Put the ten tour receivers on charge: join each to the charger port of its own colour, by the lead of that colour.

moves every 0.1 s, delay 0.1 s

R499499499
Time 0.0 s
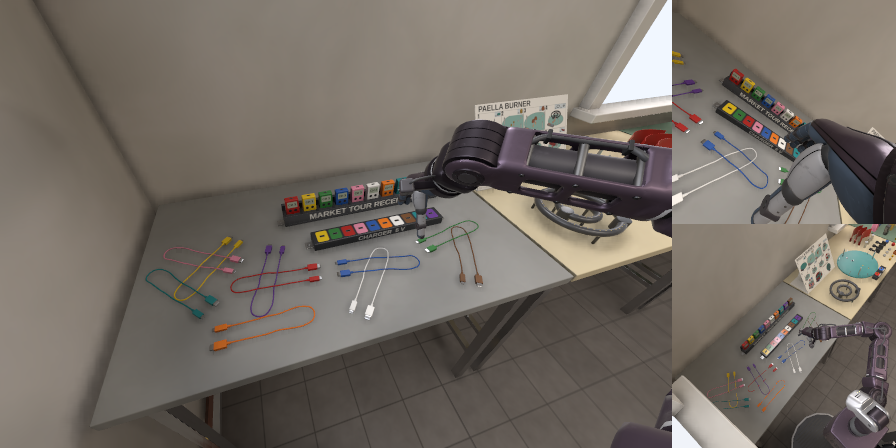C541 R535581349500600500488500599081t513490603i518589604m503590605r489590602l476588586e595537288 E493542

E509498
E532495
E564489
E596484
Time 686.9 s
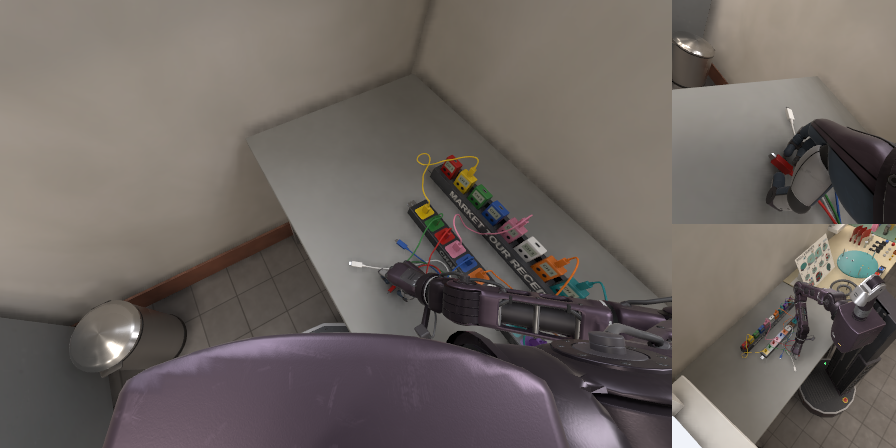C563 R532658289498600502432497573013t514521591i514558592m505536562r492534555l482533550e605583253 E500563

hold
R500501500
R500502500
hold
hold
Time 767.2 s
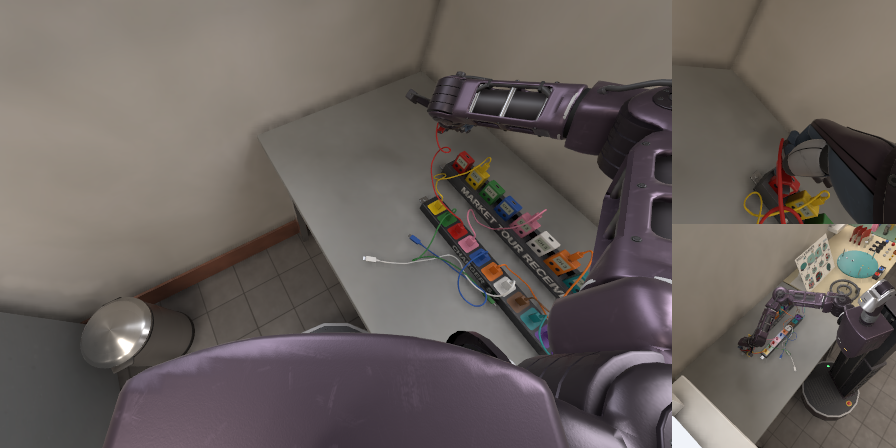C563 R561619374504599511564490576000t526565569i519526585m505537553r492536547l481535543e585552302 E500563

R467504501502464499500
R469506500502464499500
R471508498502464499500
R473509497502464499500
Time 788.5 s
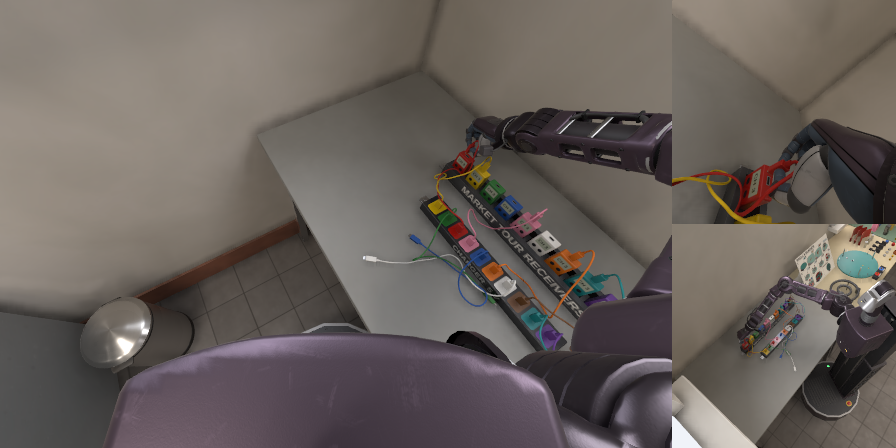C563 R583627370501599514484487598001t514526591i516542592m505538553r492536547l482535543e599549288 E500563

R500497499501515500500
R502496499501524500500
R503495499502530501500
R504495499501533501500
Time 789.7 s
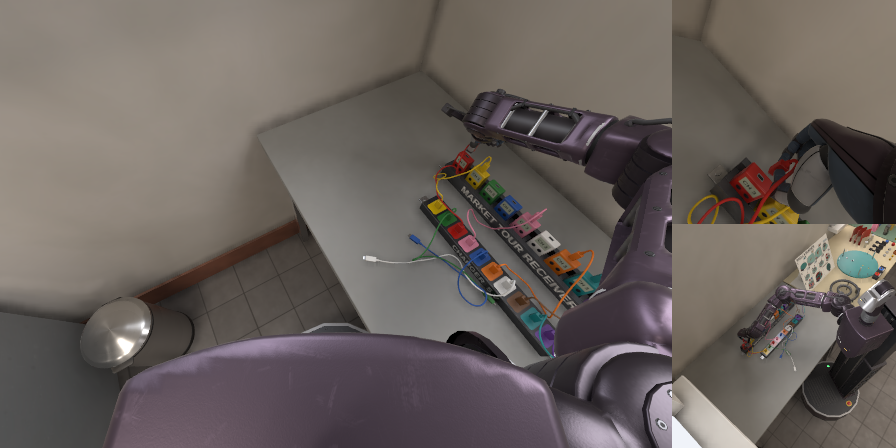C563 R587627369506600505581493558001t514526591i516542592m505538553r492536547l482535543e591559296 E500563

hold
hold
R499499499500500499500
hold
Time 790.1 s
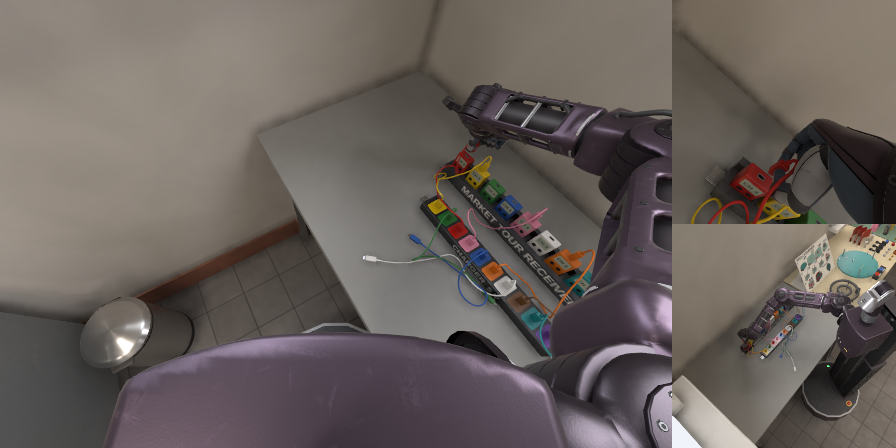C563 R587627369504600503587495549001t514526591i516542592m505538553r492536547l482535543e588558298 E500563

hold
R498500500501501499500
R497502500502503499500
R496503500503504498500
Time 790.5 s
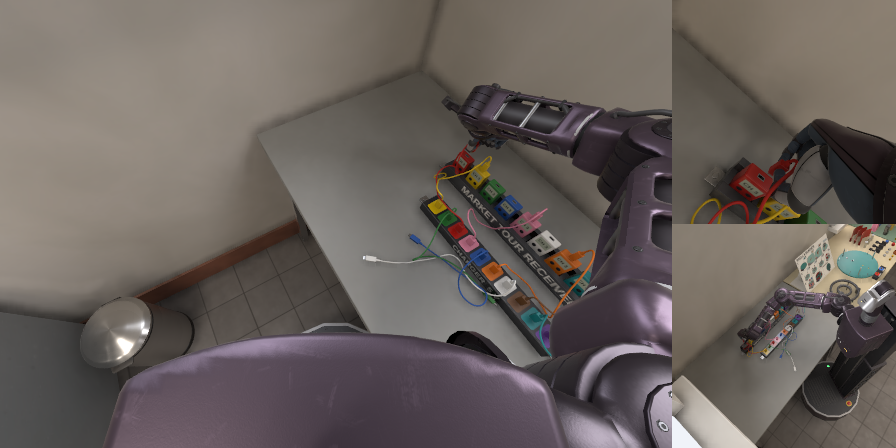C563 R587627369505600503587494548001t514526591i516542592m505538553r492536547l482535543e588558298 E500563

R496504499503504498500
R497504499502503498500
R498504499
R499503499
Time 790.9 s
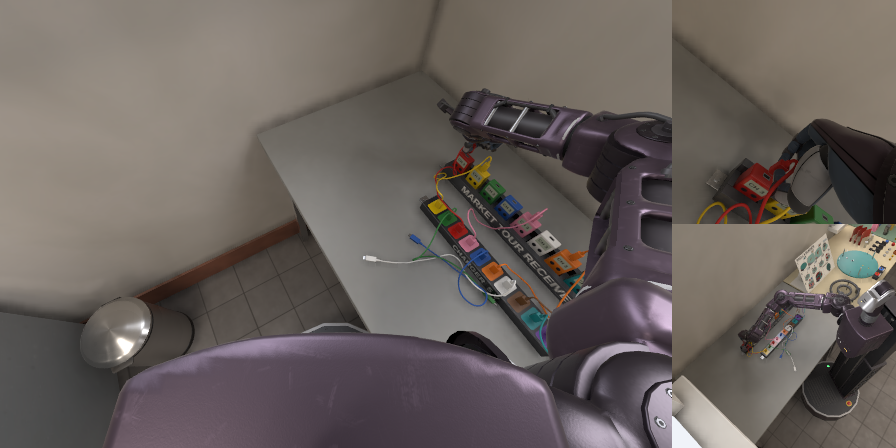C563 R586629370508599506590490543001t514526591i516542592m505538553r492536547l482535543e586560299 E500563

R499502499
R499502499
hold
R499501500500498500500
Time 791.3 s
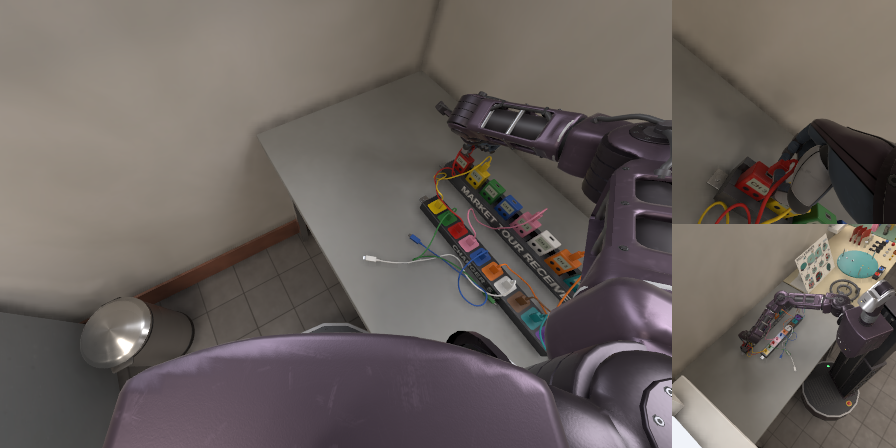C563 R586631370508599506590490543001t514526591i516542592m505538553r492536547l482535543e586561300 E500563

R499500500500497500500
R499500499500501500500
R499499497500505500500e496497504
R498500499498504499500e493495506
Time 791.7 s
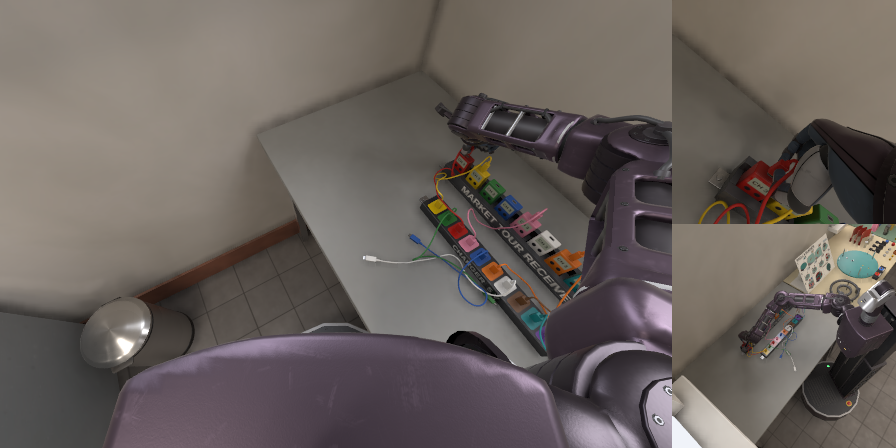C563 R585631370508599506590490543001t514526591i516542592m505538553r492536547l482535543e585561300 E500563

R498500500496499499500
R499501501498496502500
R501501500501496505500
R501502498504499503500
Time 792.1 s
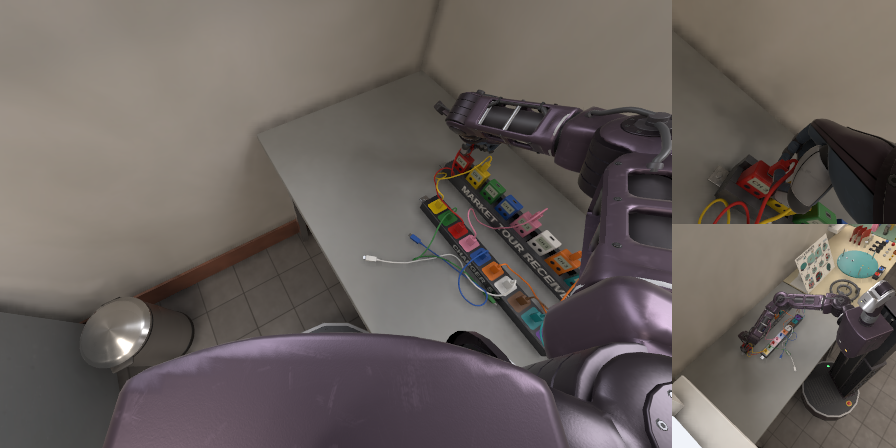C563 R586631370508600503590491544001t514526591i516542592m505538553r492536547l482535543e584559301 E500563

R500502497506502500500
R497502497504504495500
R497502498501504493500
R497502500497501495500
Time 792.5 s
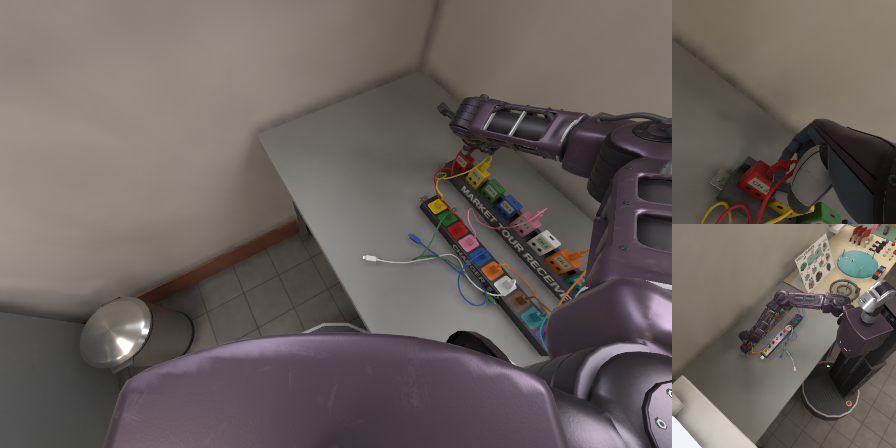C563 R586631370507599509590490542001t514526591i516542592m505538553r492536547l482535543e586560300 E500563

R499502501496498499500
R500503501498498502500
R500502499500499503500
R499502499
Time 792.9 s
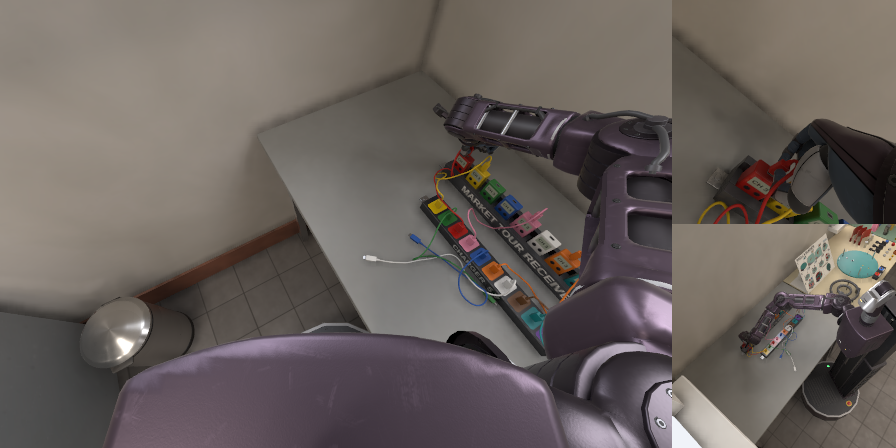C563 R586631370510599506590488543001t514526591i516542592m505538553r492536547l482535543e584560301 E500563

hold
hold
hold
R499502499500501500500t503522486i505480481
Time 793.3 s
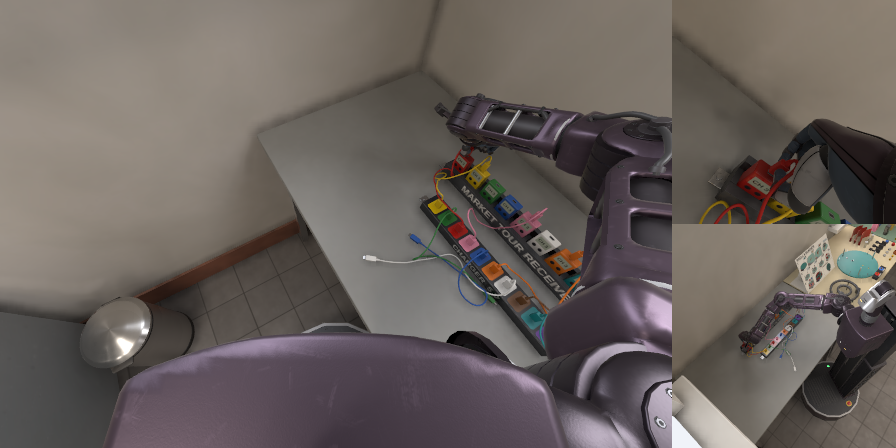C563 R586632370508599506590490543001t514526591i516542593m505538553r492536547l482535543e585560301 E500563

R499502499500503500500i505479480
R499502499500504500500e495499504
R498502499500504499500
R498503499
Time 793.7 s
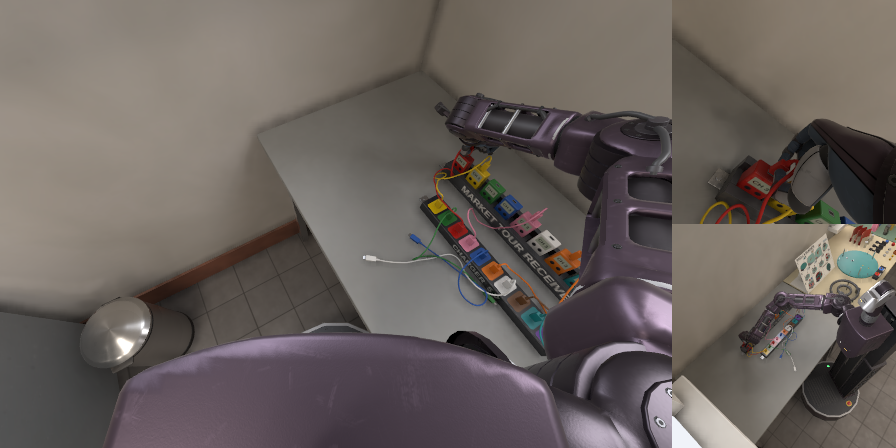C563 R586632370508599506591490540001t514526591i516542593m505538553r492536547l482535543e584560301 E500563

R498504499
hold
R498505500
R498506500
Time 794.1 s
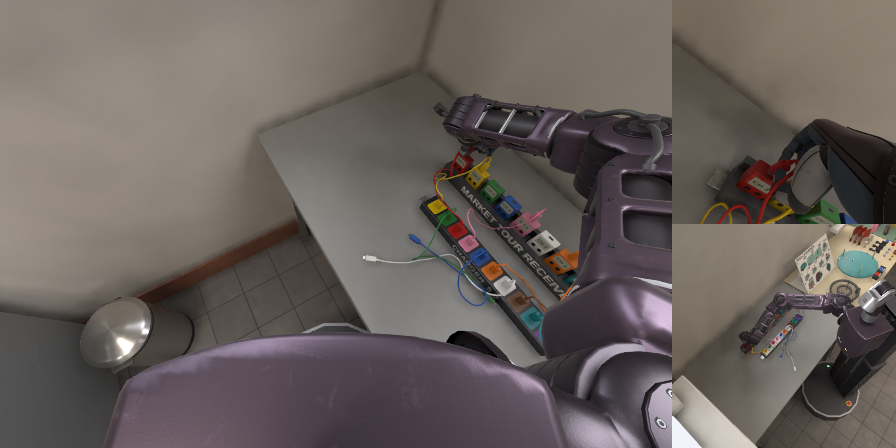C563 R586632370509599506592489538001t514526591i516542593m505538553r492536547l482535543e583560302 E500563

hold
hold
R498506500
R498506500
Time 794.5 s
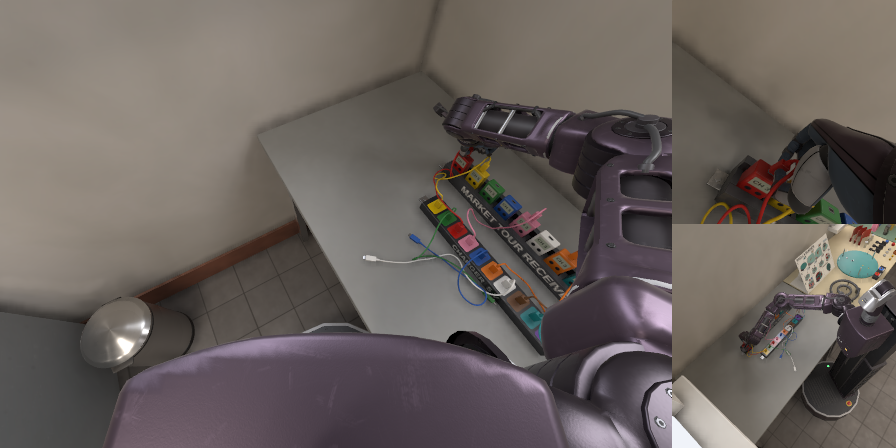C563 R586632370509599506592489538001t514526591i516542593m505538553r492536547l482535543e583561302 E500563

R498507500
hold
R497508500
hold
hold
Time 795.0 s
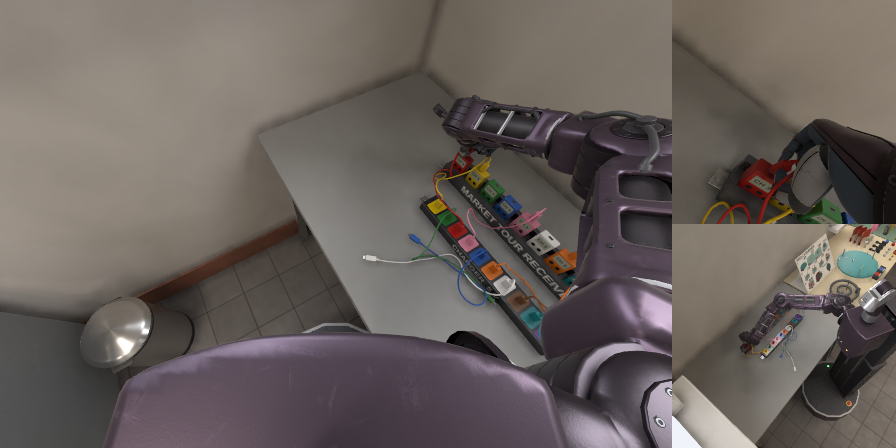C563 R586633370509599506592489538001t513527591i516542593m505538553r492536547l482535543e583561302 E500563

hold
hold
hold
hold
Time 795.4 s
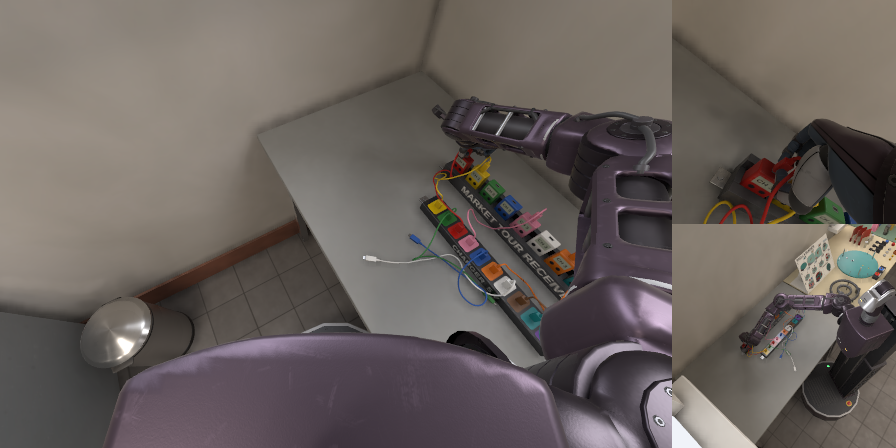C563 R585634370509599506592489538001t513527591i516542593m505538553r492536547l482535543e583561302 E500563

hold
hold
hold
hold
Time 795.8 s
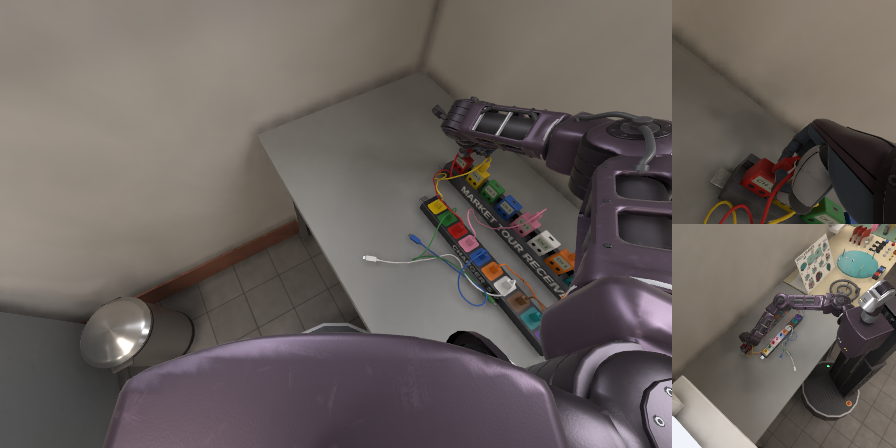C563 R585634370509599506592489538001t513527591i516542593m505538553r492536547l482535543e583561302 E500563

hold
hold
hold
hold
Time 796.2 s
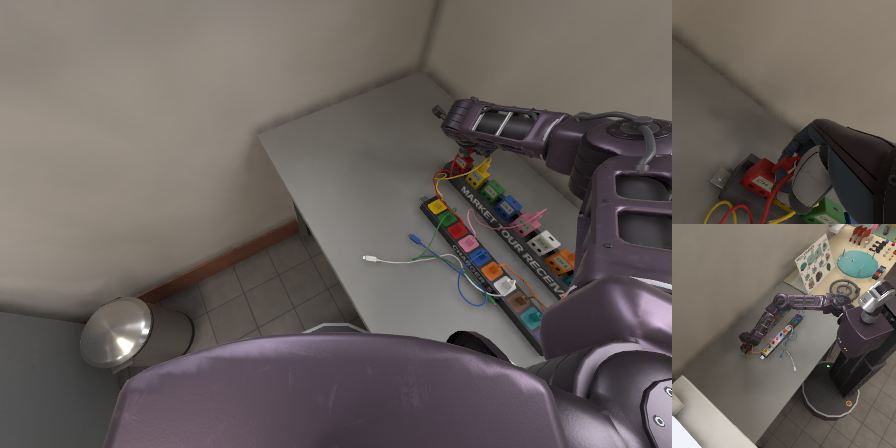C563 R585634370509599506592489538001t513527591i516542593m505538553r492536547l482535543e583561302 E500563

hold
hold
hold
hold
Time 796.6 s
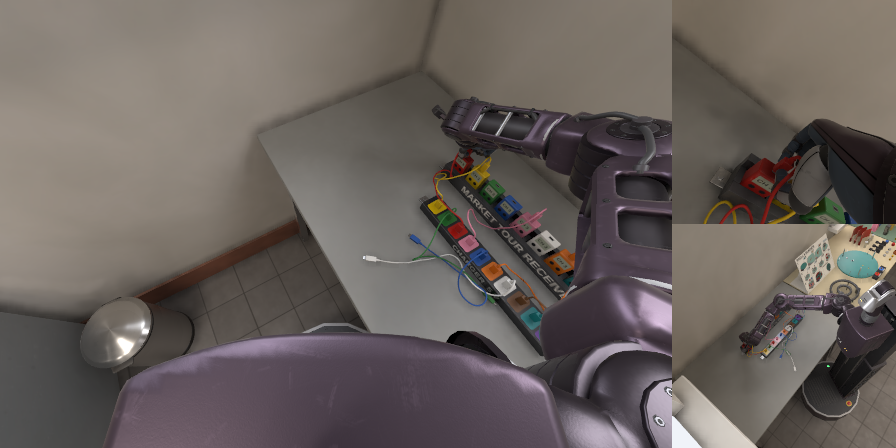C563 R585634370509599506592489538001t513527591i516542593m505538553r492536547l482535543e582562302 E500563

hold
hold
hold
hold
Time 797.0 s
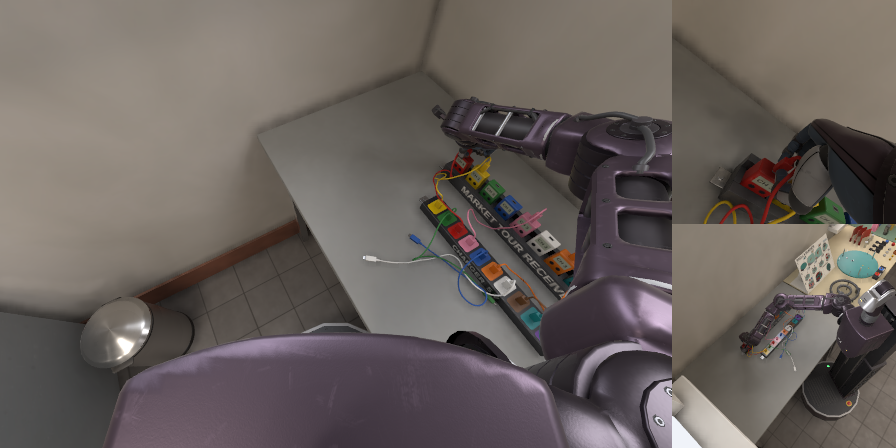C563 R585634370509599506592489538001t513527591i516542593m505538553r492536547l482535543e582562302 E500563

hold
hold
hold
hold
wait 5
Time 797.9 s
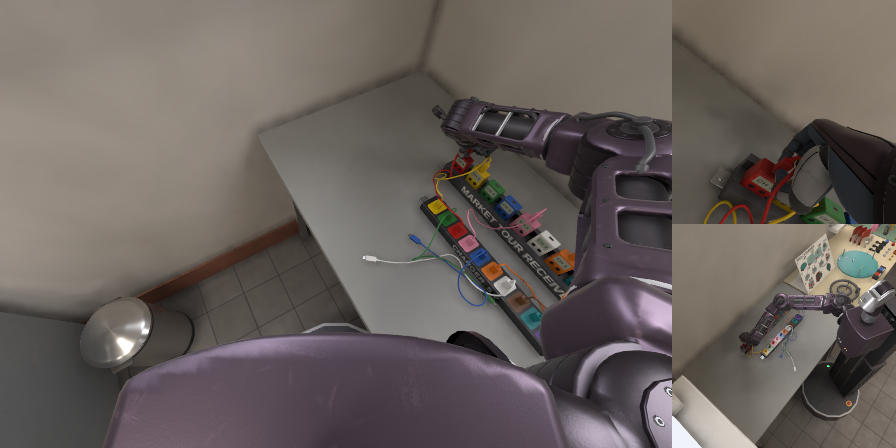C563 R585634370509599506592489538001t513527591i516542593m505538553r492536547l482535543e582562302 E500563

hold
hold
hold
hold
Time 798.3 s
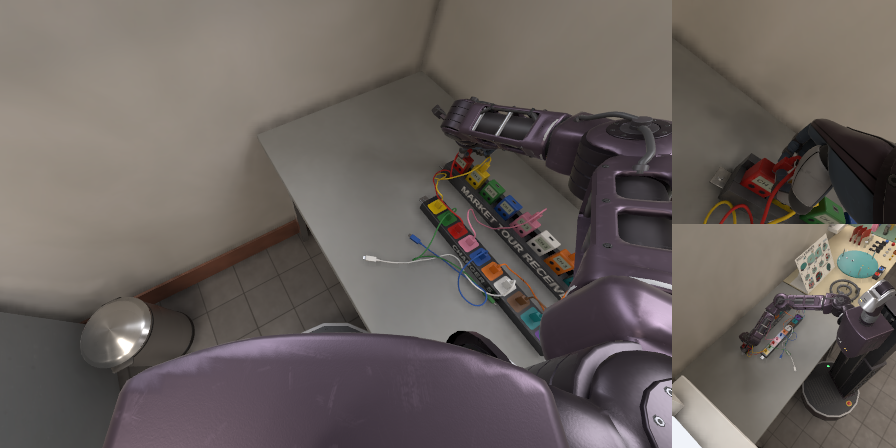C563 R585634370509599506592489538001t513527591i516542593m505538553r492536547l482535543e582562302 E500563

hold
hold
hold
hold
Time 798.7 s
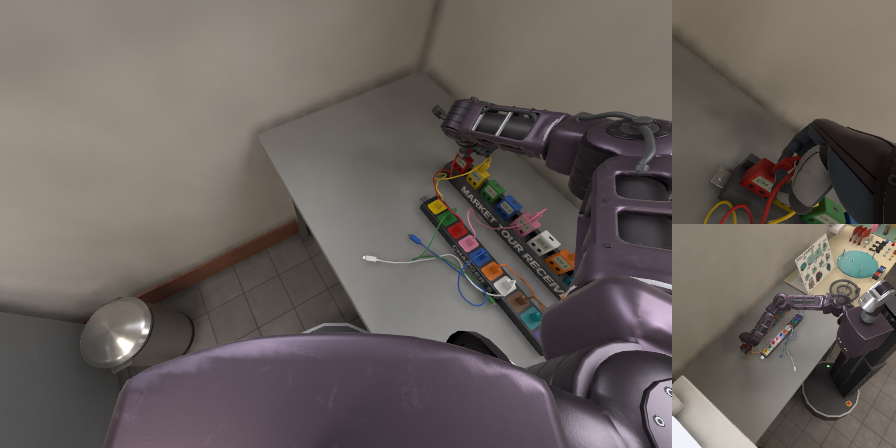C563 R585634370509599506592489538001t513527591i516542593m505538553r492536547l482535543e582562302 E500563

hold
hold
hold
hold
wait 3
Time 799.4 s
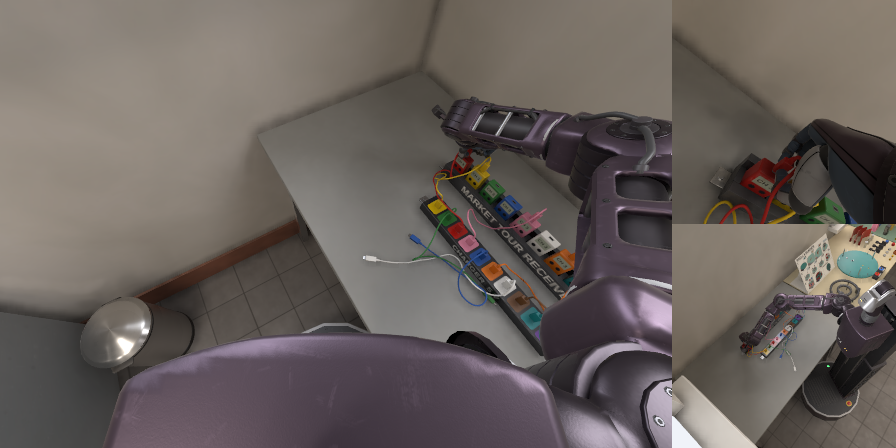C563 R585634370509599506592489538001t513527591i516542593m505538553r492536547l482535543e582562302 E500563

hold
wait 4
Rt505524483i506477476
Rt506526481i507476474
Ri507476473
